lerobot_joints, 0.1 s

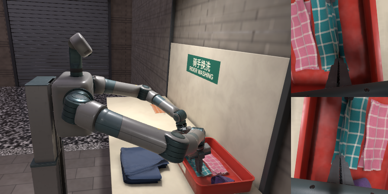R joints 76 31 -94 82 -107 63 -36, 728 -162 34, 22 13 -97, 98 0 22, 3. L joints 77 17 -98 76 -108 64 -27, 728 29 34, 23 -12 -97, -97 0 -23, 3. Torso joints 752. Base. Camera 181 -1088 775, 21 93 -29, 98 -21 4
{"right_j1.pos": 75.8, "right_j2.pos": 31.0, "right_j3.pos": -94.4, "right_j4.pos": 81.6, "right_j5.pos": -107.0, "right_j6.pos": 63.3, "right_j7.pos": -36.4, "right_grip.pos": 2, "left_j1.pos": 77.5, "left_j2.pos": 16.6, "left_j3.pos": -97.6, "left_j4.pos": 75.8, "left_j5.pos": -108.2, "left_j6.pos": 63.9, "left_j7.pos": -26.5, "left_grip.pos": 2, "t1.pos": 752.1, "forward.pos": 0.0, "left.pos": 0.0, "turn_left.pos": 0.0}

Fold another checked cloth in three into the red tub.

{"right_j1.pos": 75.9, "right_j2.pos": 30.9, "right_j3.pos": -94.5, "right_j4.pos": 81.7, "right_j5.pos": -107.2, "right_j6.pos": 63.5, "right_j7.pos": -35.9, "right_grip.pos": 1, "left_j1.pos": 77.5, "left_j2.pos": 16.6, "left_j3.pos": -97.6, "left_j4.pos": 75.8, "left_j5.pos": -108.2, "left_j6.pos": 63.9, "left_j7.pos": -26.5, "left_grip.pos": 3, "t1.pos": 752.1, "forward.pos": 0.0, "left.pos": 0.0, "turn_left.pos": 0.0}
